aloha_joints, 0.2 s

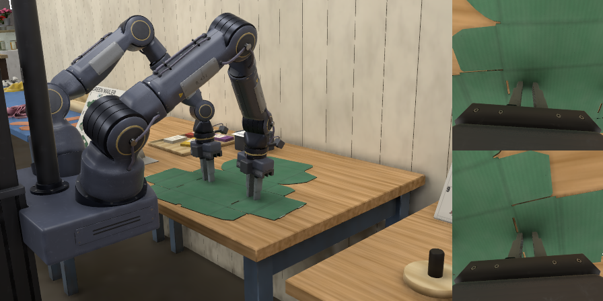R joints -3 59 2 89 -26 37 25, 518 -122 16, -1 10 -99, 0 -99 -10, 19. L joints -13 61 -9 87 -13 36 19, 520 98 16, -1 -8 -100, 0 -100 8, 20. Torso joints 539. Base. Camera -398 -1141 531, 60 75 -27, 77 -63 -4
[-0.224, 1.060, -0.154, 1.518, -0.221, 0.625, 0.329, 0.18, -0.044, 1.023, 0.026, 1.545, -0.457, 0.645, 0.435, 0.18, 0.539, 0.000, 0.000, 0.000]

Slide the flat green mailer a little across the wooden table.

[-0.220, 1.065, -0.152, 1.514, -0.222, 0.625, 0.324, 0.18, -0.043, 1.028, 0.024, 1.542, -0.455, 0.644, 0.440, 0.18, 0.539, 0.000, 0.000, 0.000]
